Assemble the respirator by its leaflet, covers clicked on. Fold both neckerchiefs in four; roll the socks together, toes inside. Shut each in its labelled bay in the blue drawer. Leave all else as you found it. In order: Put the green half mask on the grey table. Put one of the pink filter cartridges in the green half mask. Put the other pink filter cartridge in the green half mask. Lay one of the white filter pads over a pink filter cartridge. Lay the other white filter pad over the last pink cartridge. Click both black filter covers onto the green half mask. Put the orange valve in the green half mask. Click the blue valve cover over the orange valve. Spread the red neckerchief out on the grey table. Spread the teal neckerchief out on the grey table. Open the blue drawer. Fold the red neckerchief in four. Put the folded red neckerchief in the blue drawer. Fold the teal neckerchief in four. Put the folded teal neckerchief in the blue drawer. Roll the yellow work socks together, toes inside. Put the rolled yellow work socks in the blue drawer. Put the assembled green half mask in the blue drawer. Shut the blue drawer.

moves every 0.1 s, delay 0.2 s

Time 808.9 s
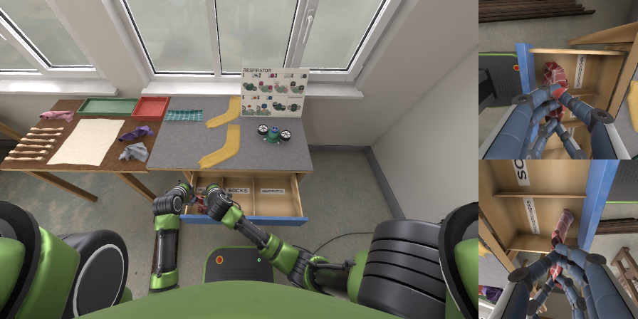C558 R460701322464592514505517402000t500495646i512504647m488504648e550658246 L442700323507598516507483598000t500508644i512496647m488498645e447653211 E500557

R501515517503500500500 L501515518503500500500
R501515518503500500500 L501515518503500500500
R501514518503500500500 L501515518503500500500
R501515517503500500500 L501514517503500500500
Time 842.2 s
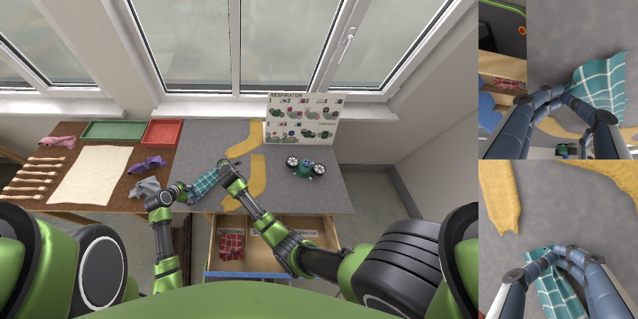C558 R483706361504595532542527414000t500491644i512502646m488503647e542657260 L445706324541591506486499599000t500512644i512500645m488499646e451656220 E500557

R502500498t500491500i500514500m500513499 L499500499500501501500t500509501i500481501m500481501
R503500498t500485502i500519501m500518500 L500499499t500515502i500475501m500476501
R503499497t500483502i500520501m500519500 L501499500499502501500t500517503i500477502m500477502
R503499497t500490502i500511501m500511501 L502498500500502500500t500509501i500488501m500488501
Rt500497500i500504500m500504500 L501499500500502500500
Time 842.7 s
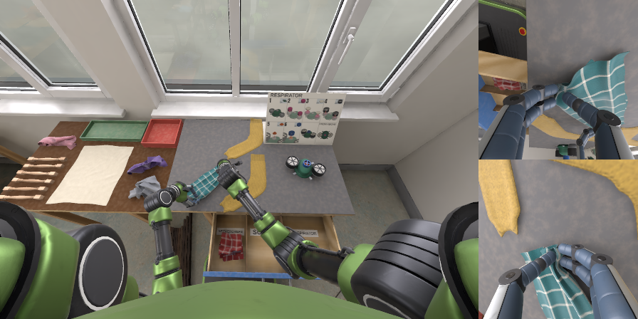C558 R484706360504595532542527414023t500479645i512519646m488519646e542658259 L445706323540591505487500599029t500524645i512478646m488478646e451656221 E500557

R502499498 L501498499500502500500
R501494498500501500500t500501500 L500496500500503500500
R501486498498503501500 L500493500500505501500
R501479499497506502500 L499488501500507502500
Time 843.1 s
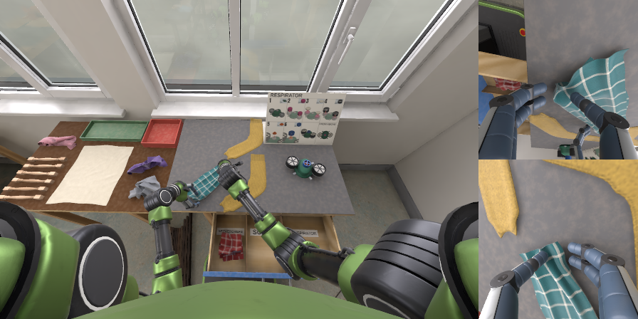C558 R484706360504595532542527414030t500476645i512523646m488523646e543658259 L445705324540591504490500599036t500527645i512474647m488474647e451656222 E500557

R501476500495508503500 L499484503500509502500
R501478500495510503500 L498482505500510503500
R501483500494512504500 L498482508500511503500
R501487500495513504500 L499483511500511504500
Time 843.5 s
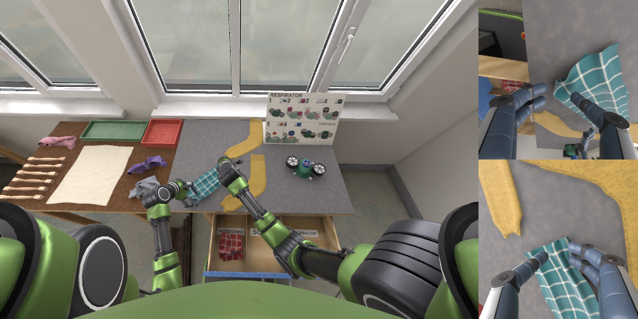C558 R484699360503596528536525410030t500476646i512523646m488523646e541657261 L445701324539592501498500600036t500527645i512474647m488474647e450657225 E500557

R502490500495514504500 L499484514500512504500
R502492500495514504500 L499485516501512504500
R502492500495513505500 L499486516501512504500
R502493500494513505500 L500487517501512505500
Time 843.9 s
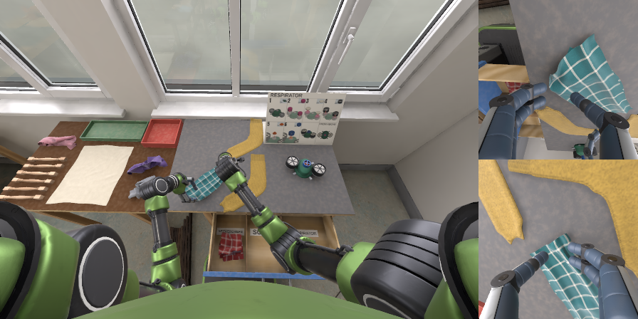C558 R485695360503598521520520404030t500476646i512523646m488523646e539656264 L444696328534594496511500599036t500527645i512474647m488474647e447658232 E500557

R502492500495513505500 L501488518501512505500
R502493500495514504500 L504490521501511505500
R502494500495514504500 L507493523501511504500
R501496500495514504500 L511496526501512504500
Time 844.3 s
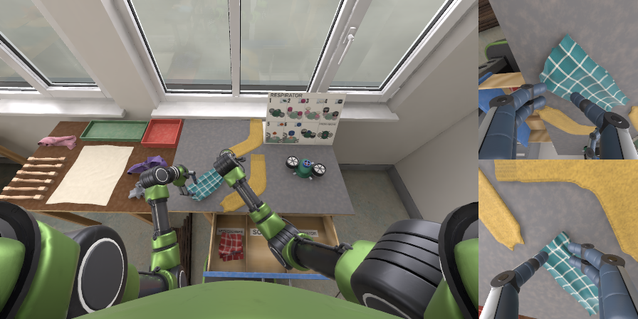C558 R485693360499599514502514401030t500476646i512523646m488523646e537655266 L444692335527596493527500596036t500527645i512474647m488474647e444659241 E500557

R500497500496514504500 L514499528501512504500
R499499500497514504500 L517501530502512504500
R500501499497514504500 L518502530502512504500
R499502499497514504500 L518502531502511504500
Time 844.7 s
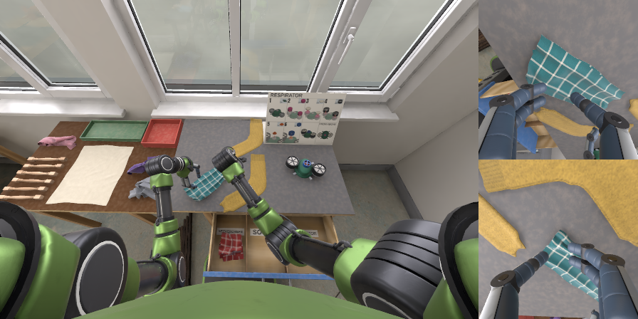C558 R485692360497599510487509401030t500476646i512523646m488523646e535654269 L447691343522597490539501592036t500527645i512474647m488474647e442659252 E500557

R499502500498514504500 L518502531502511504500
R499502500498514504500 L518502531502512504500
R499502499497514503500 L518502531502512503500
R499502499497515504500 L518502531502512503500
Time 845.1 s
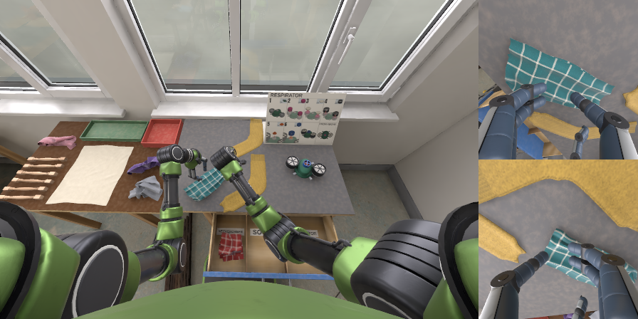C558 R485693360493599508468505405030t500476646i512523646m488523646e534653271 L454692355515598489552501585036t500527645i512474647m488474647e442658262 E500557

R499502499497515504500 L518502530502512504500
R499502500497515504500 L518502530502512504500
R499502500498514503500 L518502530502511504500
R499502499498513503500 L517502529502511503500
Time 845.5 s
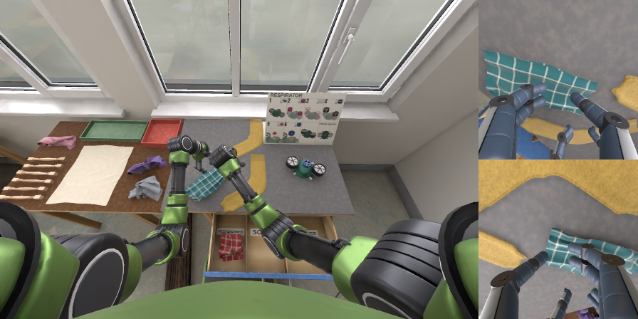C558 R484694360489599506452500412030t500476646i512523646m488523646e533652273 L460693366509599489564503577036t500527645i512474647m488474647e443655274 E500557

R499502499498512503500 L516502527502510503500
R499501499498511503500 L513501523502509503500
R500500499498509502500 L511501518501507502500
R500500499499506502500 L507500511501505502500
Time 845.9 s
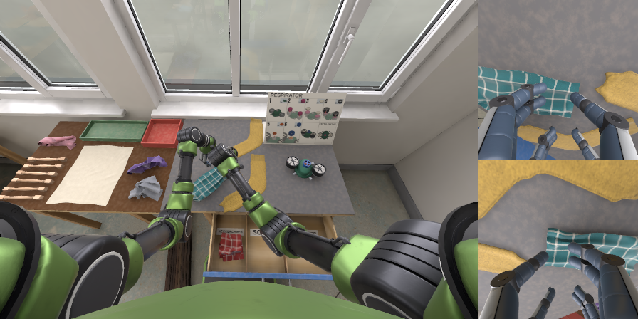C558 R483694360487599505440496420030t500476646i512523646m488523646e531652274 L465695376504599490573504568036t500527645i512474647m488474647e445651284 E500557

R501500499499503501500 L505499506
L502499501
hold
hold
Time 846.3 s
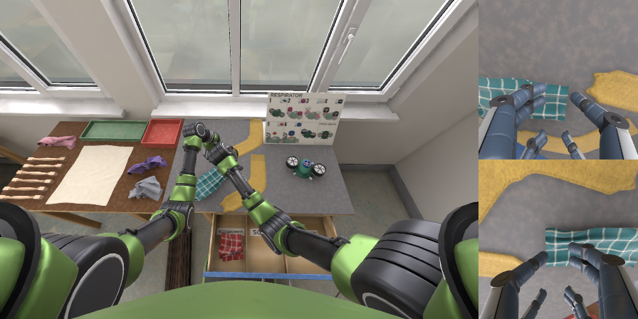C558 R483695360485599505435494424030t500476646i512523646m488523646e531651275 L467695379502600490576505565036t500527645i512474647m488474647e446649287 E500557

L506501503499499498500
L513502508498498496500
L522503513497497494500
L527505516496496494500
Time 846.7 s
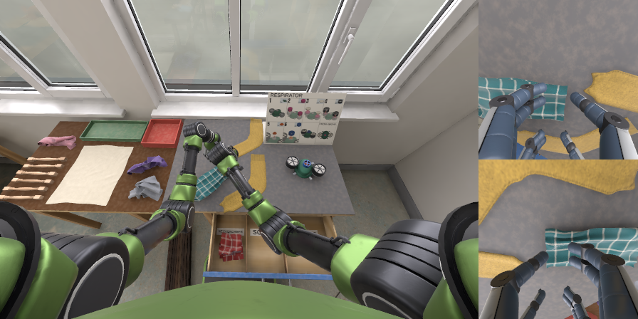C558 R483695360485599504435494424030t500476646i512523646m488523646e531651275 L468695380504599489575504566036t500527645i512474647m488474647e447649288 E500557

L532505518495496493500
L534506519494495492500
R500499499 L535506520494495491500
L534506520494495491500
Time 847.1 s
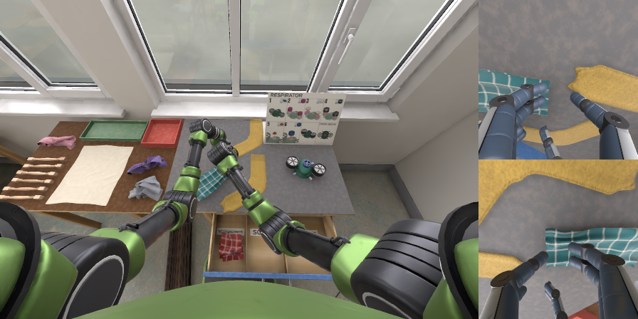C558 R483695360485599504435494424030t500476646i512523646m488523646e531651275 L478697386512598484572502569036t500527645i512474647m488474647e449644296 E500557

L532505518495496492500
L528504516496496493500
L523503513497497494500
L517502510498497496500
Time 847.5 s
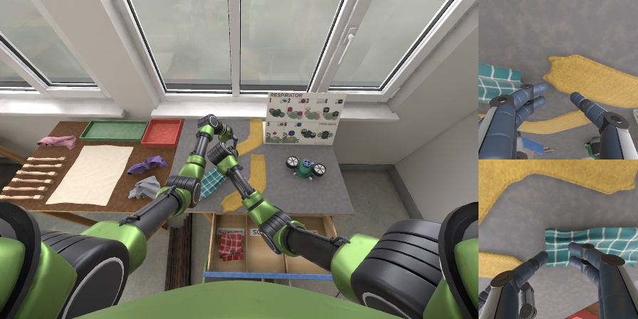C558 R483695360485599504435494424030t500476646i512523646m488523646e531651275 L490699392523595478569501573036t500527645i512474647m488474647e452636307 E500557

L511501505499498497500
hold
hold
hold
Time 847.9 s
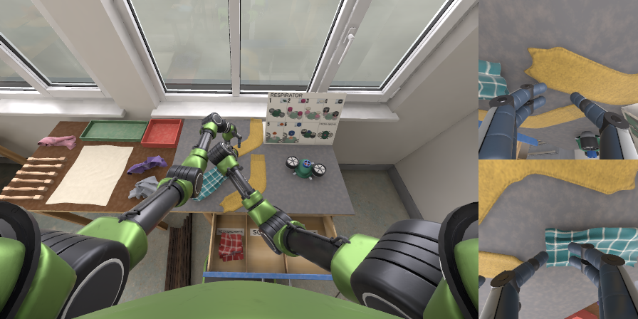C558 R483695360485599504435494424030t500476646i512523646m488523646e531651275 L494700395527593476567500574036t500527645i512474647m488474647e454631311 E500557

hold
R501501499t500502499i500499500 L497500496501501502500i500499500
R501503498500499500500t500507498i500495499m500495499 L493500492502502503500
R501505497t500503500i500498500m500499500 L488499487503503504500
R501507496500499499500t500507498i500494499m500494499 L485499484503503505500
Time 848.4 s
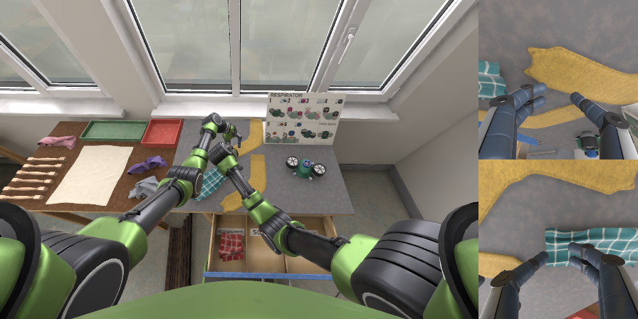C558 R483695359485599504436494424026t500479645i512522646m488522646e531651274 L493701394526594477567500574036t500527645i512474647m488474647e454633310 E500557

R501508496500499499500t500497501i500501501m500500501 L483499482503503506500
R501508497500498499500 L482500481504503506500
R501508497 L481500481504504506500
R501509498i500501500 L481500480504504506500
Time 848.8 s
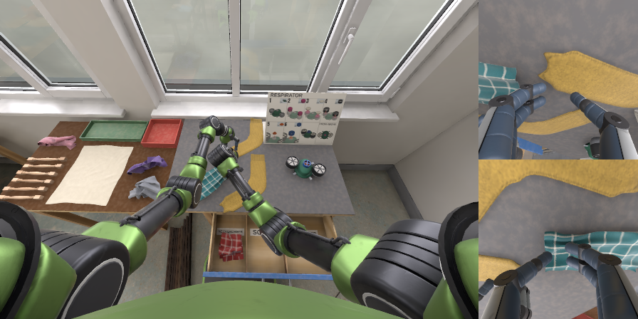C558 R484698359486599504437494423023t500480645i512520647m488520646e531652274 L488700389519596480570501571036t500527645i512473647m488474647e452639302 E500557

R500509498500499500500 L481500480504504507500
R500509498 L481500481504504507500
R500509498 L481500481504504507500
R500509499500499500500 L481500481504504506500
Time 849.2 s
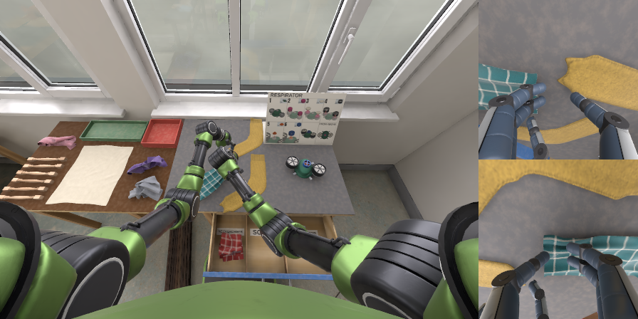C558 R484701358487599503438494422025t500478645i512521647m488520647e532652273 L481701383511598485573502568036t500527645i512473647m488474647e450646293 E500557

R500509499 L482503480504504506500
R500509499 L484506481503503506500
R500508500 L488511485502503505500
R500508500 L494514489
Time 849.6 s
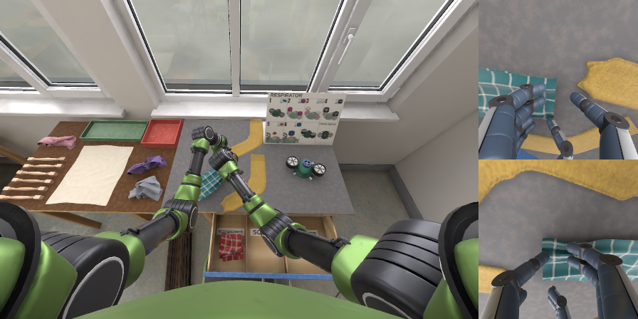C558 R484704358487599503439494421026t500478645i512521647m488520647e532652273 L474702377503599489576504565036t500527645i512473647m488474647e448650285 E500557

R500506500 L498514493501501502500
R500504500 L500512495
L501507497
hold
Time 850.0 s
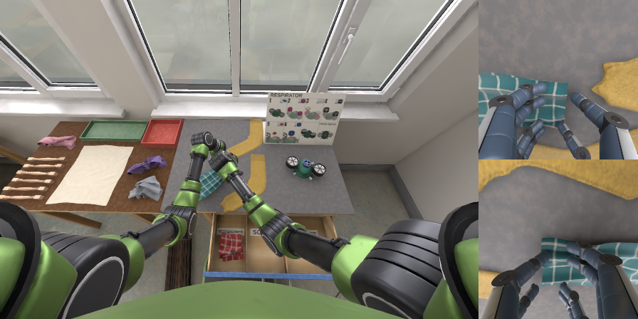C558 R483707358487599503439494421026t500478645i512521647m488520647e532652273 L472707374500600490577506564036t500527645i512473647m488474647e448651282 E500557

R501500499
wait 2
R500500499 L500500499
R500501499 L500502499
R500503499 L500503499
R500503499 L501504499
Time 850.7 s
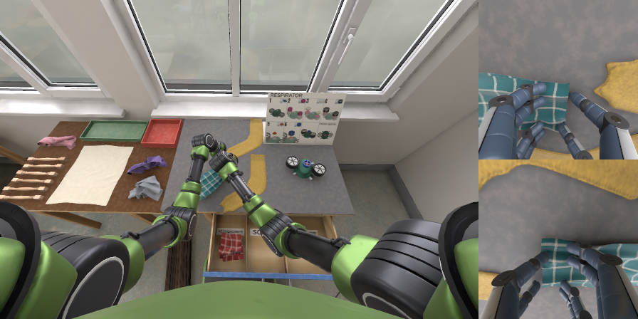C558 R484707358487599503439494421026t500478645i512521647m488520647e532652273 L473708374500600490577506564036t500527645i512473647m488474647e448652282 E500557

R500503499 L501504499
R500503499 L501504499t500501500
R500504499 L500504498
Lt500502501
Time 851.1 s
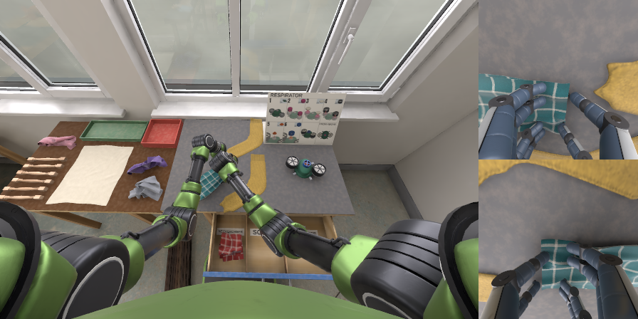C558 R483708358487599503439494421025t500478645i512521647m488520647e532652273 L473709374500600491577506564035t500526645i512473647m488474647e448652282 E500557

R500503499
R500503499499500500500t500499501 Lt500503502
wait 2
Lt500504501
Rt500498501
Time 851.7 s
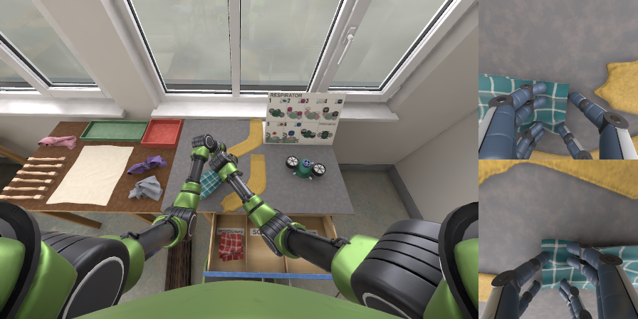C557 R483708359487599504438495421025t500479645i512521647m488520647e531652274 L472709375501600492577505564035t500526645i512473647m488474647e448652282 E500557

Rt500503501i500496500m500496500 Lt500497501i500504500m500505500
R499503498t500504501i500495500m500495500 L499503498500500499500t500496500i500505500
R498502497i500495500m500495500 L498503496501500498500t500495500i500505500m500505500
R497503495t500505500i500495500m500495500 L496503495t500495500i500505500m500505500
R497503494t500505500i500495500m500495500 L495502494t500495500i500505500m500505500
R498502495t500505500i500495500m500495500 L496502495t500495500i500505500m500505500
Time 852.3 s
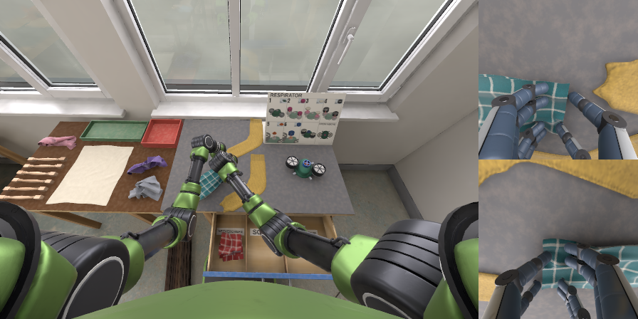C558 R483708359487599504438495421017t500483646i512516647m488516647e531652274 L472709374502600493577503564028t500523646i512478646m488479647e447652281 E500557

R498502495t500504500i500495500m500494500 L496502495t500495500i500504500m500506500
R498502495t500504500i500495500m500494500 L496503495t500495500i500504501m500506500
R498502495t500504500i500495500m500494500 L496503495t500495500i500504501m500506500
R498502496t500504500i500495500m500494499 L496503495t500495500i500504501m500506500
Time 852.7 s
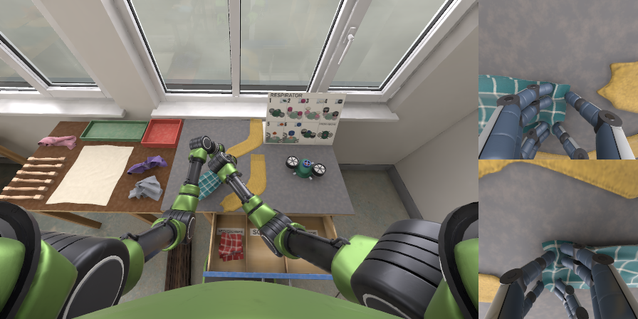C558 R482708358487599503438495421005t500488645i512510646m488510647e531652273 L471709373503600493577502564016t500518646i512484646m488485647e447653280 E500557

R499503496t500504500i500495500m500494499 L496503495t500495500i500504501m500506500
R499503497t500499500i500495500m500493499 L496503496t500495500i500504501m500506500
Ri500494500 L496503496t500494500i500504501m500506500
R500503498t500502499i500496499m500496498 L497503496t500494499i500505500m500506499
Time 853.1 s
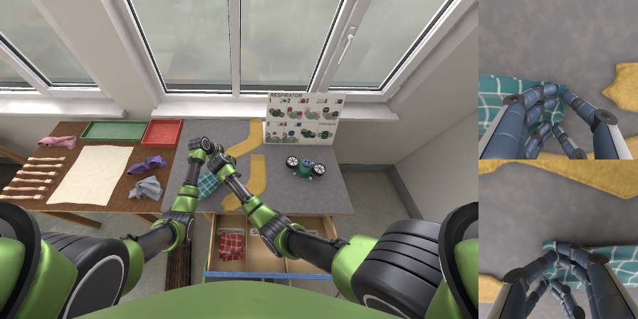C558 R481708357487599503438495421000t500490646i512506647m488507648e531652273 L470709372503600493577502564005t500513646i512490646m488492647e446653279 E500557

Rt500512495i500493496m500491495 L497503496t500494499i500505500m500506499
Rt500522489i500486492m500484491 Lt500498499i500505500
R501502499t500528484i500481489m500478488 Li500505500m500505499
R501502498 Lt500493497i500504498m500506497
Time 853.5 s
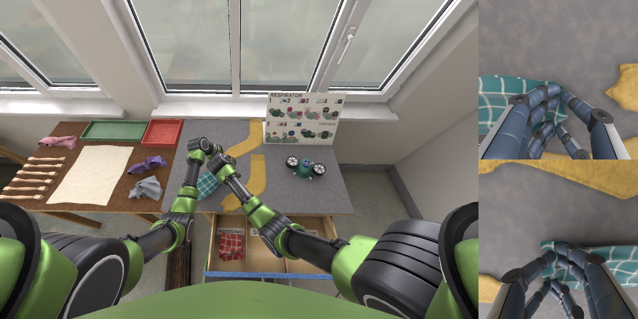C557 R481708357487599503438494421000t500489646i512504647m488505647e531652273 L469708372503600493577502564000t500511646i512495647m488495648e446654278 E500557

L500502498t500483492i500510494m500513493
R501502498 Lt500474486i500517491m500520489
R501503498 L500502499t500472484i500519490m500522488
L500502499i500519490m500521488
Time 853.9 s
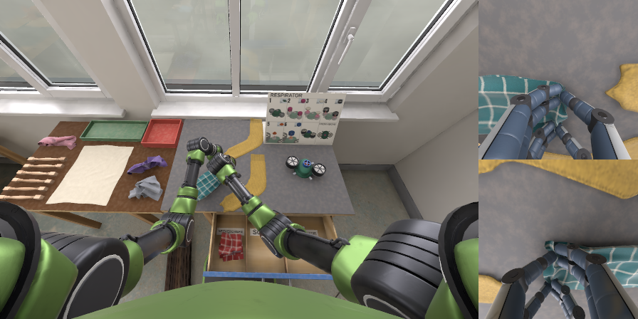C558 R481708357487599503439494421000t500489645i512503646m488505647e531652273 L469709371503600493577503564000t500510646i512496646m488497647e446654278 E500557

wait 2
R501501498 L500500499
R501498498 L500498499
R501495498 L500494498
R501491498 L500491498499500500500
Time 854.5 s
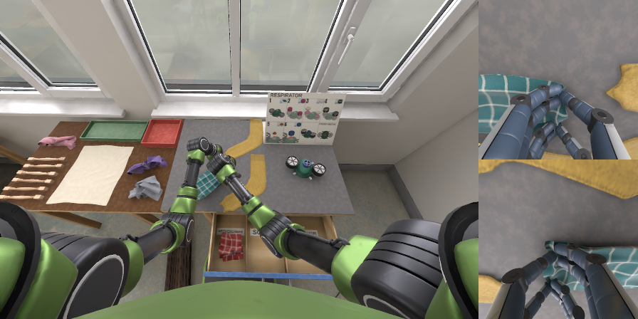C558 R481708357487599503439494421000t500490645i512503646m488505647e531652273 L469708371503600492577503564000t500510645i512497646m488497647e446654278 E500557

R500488498501500501500t500524487i500484491m500480489 L500487497
R499484498t500518491i500488494m500485492 L500484497499500499500
R498482497t500511495i500493497m500491495 L499482497
R498480496501500501500m500491496 L498480497499500499500
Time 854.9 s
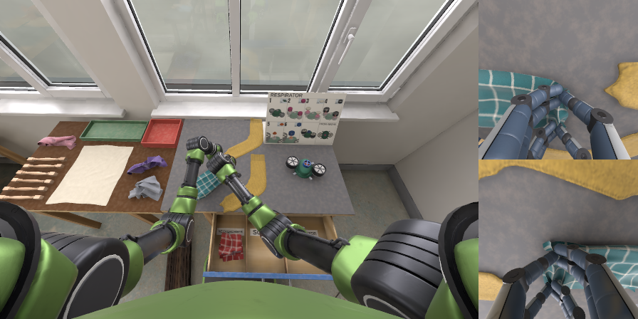C558 R481705356486599504439494421000t500492644i512503645m488503646e532652272 L469705370503600492577503564000t500509645i512498646m488498647e446653277 E500557

R497479495 L496479496
R497479495 L496479495499500499500
R497482495500500501500 L496481495
R497484496 L497485495
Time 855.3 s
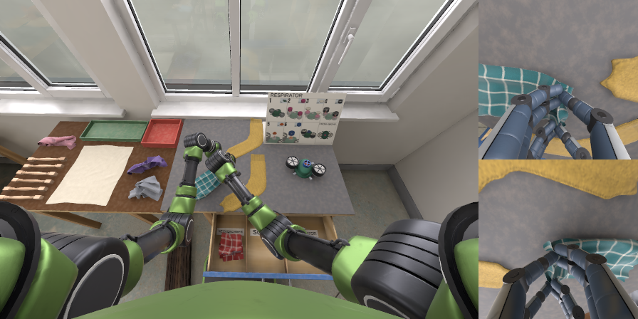C558 R480699355485599505439495421000t500491645i512503646m488503647e532653271 L468699369504599491577503564000t500509645i512498646m488498647e446653278 E500557

R497488496 L497488496
R498491497 L498491497499500500500
L499494498
R500497499
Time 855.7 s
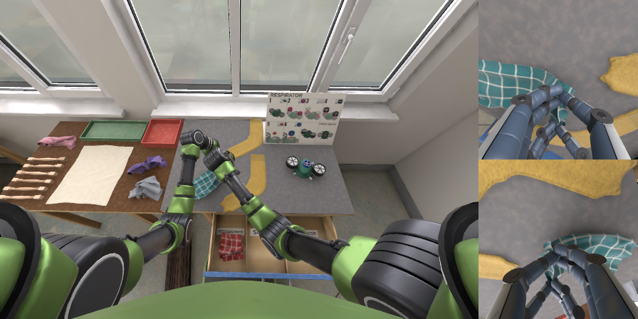C558 R479694354485599505439494421000t500491645i512503646m488503647e531652271 L466694368504599490577503564000t500509645i512498646m488498647e445654277 E500557

hold
R500499499
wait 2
R501502500 L501502499
R502505501 L501505500
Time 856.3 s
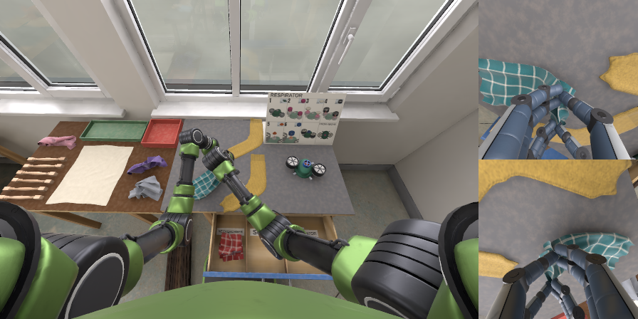C558 R479693353485599504439494421000t500491645i512503646m488503647e531652271 L466693368505599489577503564000t500509645i512498646m488498647e445653278 E500557

R504509502 L502509500501500500500
R505511503 L502511501
R505514503 L502513501
R504515503501500501500 L502515500501500501500
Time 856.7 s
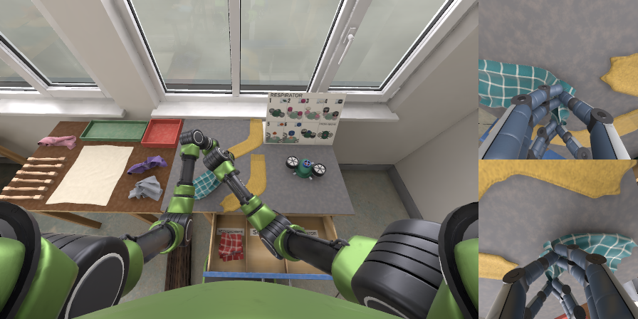C558 R479696354485599504439494421000t500491645i512503646m488503647e531652272 L467696368505599490577503564000t500509645i512498646m488498647e445654277 E500557

R504516503 L502516500
R503516502 L502516500502500501500
R503515502 L501515500
R502513501 L501513500
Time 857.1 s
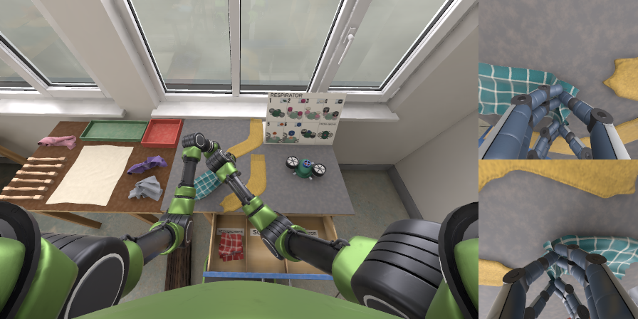C558 R481701355484599505439494421000t500491645i512503646m488503647e532653271 L467701369504600491577503564000t500509645i512498646m488498647e446654276 E500557

R502512500 L501512500501500501500
R501510500 L501510500
R501508500 L501508500
R501506500 L500506499
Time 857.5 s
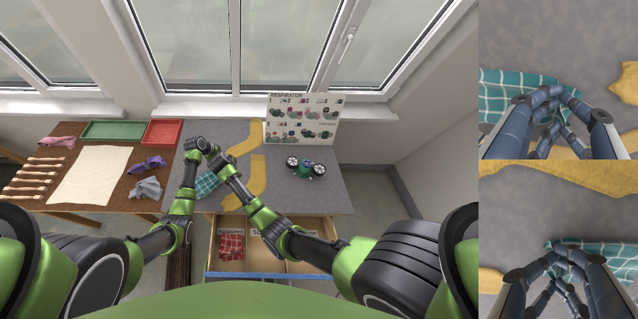C558 R481706356484599505439494421000t500491645i512503646m488503647e533653271 L467706369503600492577503564000t500509645i512498646m488498647e446654276 E500557

hold
hold
R500500499
hold
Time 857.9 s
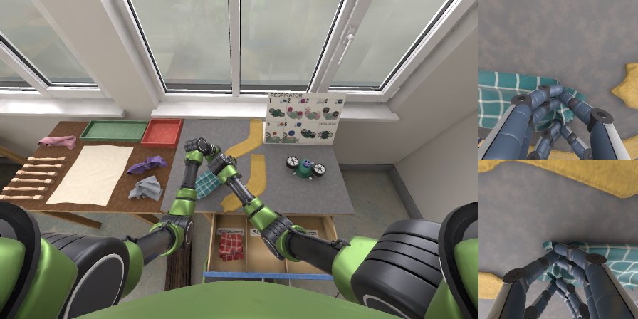C558 R481707356484599505439494421000t500491645i512503646m488503647e533653271 L467707369503600492577503564000t500509645i512498646m488498647e446654276 E500557

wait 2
R500499499501500500500 L501499499
R501499499502501501500 L502499498500501501500
R501499499503501501500 L503499497500502501500
R501498499504501502500 L504500497500503502500
R500498498505500502500 L504500496499503502500
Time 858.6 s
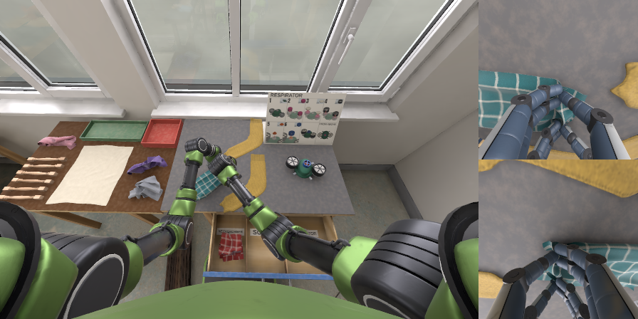C558 R481707356483598508438495422000t500491645i512503646m488503647e533653270 L468707369502600492578504563000t500509645i512498646m488498647e446654276 E500557

R501498498505500502500 L504499496499503502500
R501499498504500502500 L503499497499502502500
L503499498500502501500
R500499499502500501500
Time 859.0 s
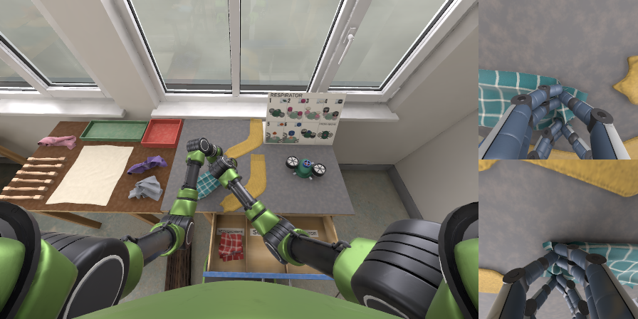C558 R481707356481597512438498422000t500491645i512503646m488503647e535654268 L469707368500600491579506561000t500509645i512498646m488498647e446654276 E500557

hold
hold
hold
L501499499499500500500t500477487i500514492m500517490
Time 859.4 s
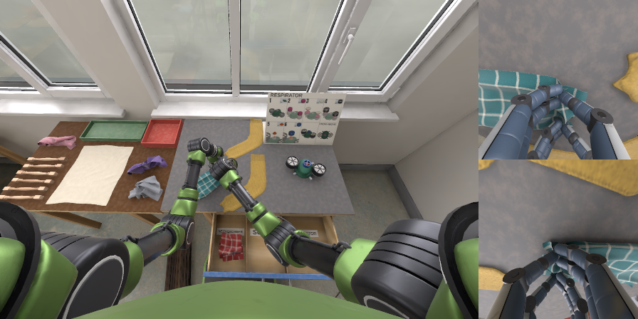C558 R481707356480597514438499422000t500491645i512503646m488503647e535655267 L469707368499600491580506560000t500509645i512498646m488498647e447654276 E500557

L502500500t500491494i500501497m500503496
L503499501499500501500t500507499i500486500m500487499
L504499502t500514500i500482501m500482500
L504499503t500516502i500482502m500480502
L504500503t500510501i500490501m500489501
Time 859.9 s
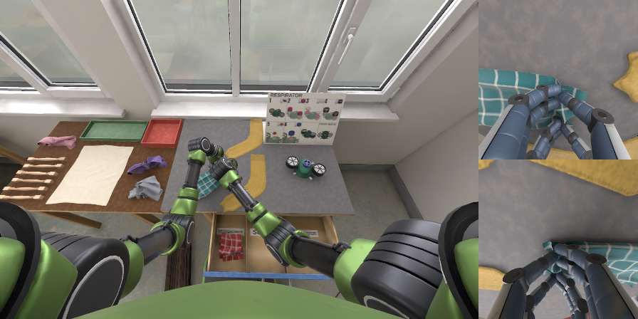C558 R481707356480597514438499422000t500491645i512503646m488503647e535655267 L469707368499599490580507560002t500511644i512491645m488492645e447654277 E500557

L504500502t500503501
L504499502i500500501
L504499503i500501500m500501500
L504499503
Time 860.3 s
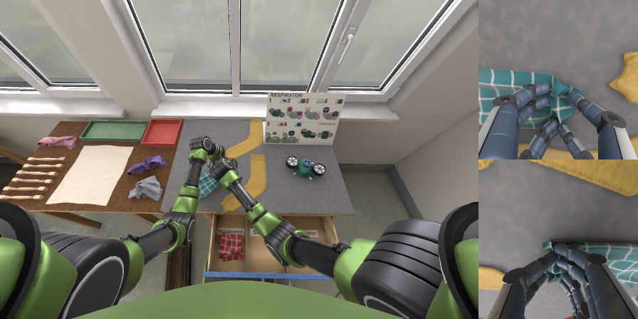C558 R481707356480597514438499422000t500491645i512503646m488503647e535655267 L471708369498599490580507560029t500523645i512478646m488478646e447653278 E500557

L504499502
hold
hold
hold
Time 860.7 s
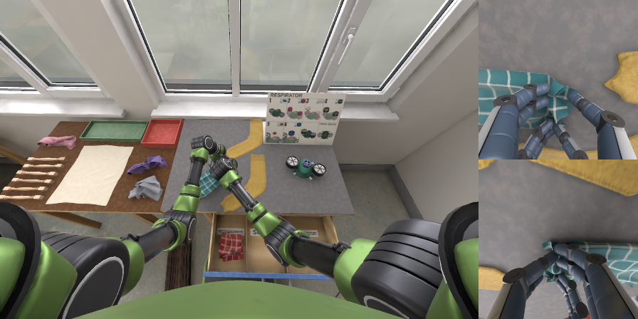C558 R481707356480597514438499422000t500491645i512503646m488503647e535655267 L472707370498599490580507560027t500523646i512479647m488479646e448653279 E500557

hold
L500500499
L500501499
L500503499
L500503499
L500504499
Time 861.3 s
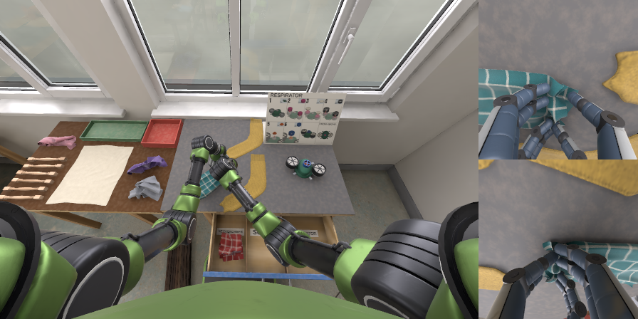C558 R481707356480597514438499422000t500491645i512503646m488503647e535655267 L472708370498599490580507560027t500523646i512479647m488479646e448653279 E500557

L500504499
hold
L500503498
hold
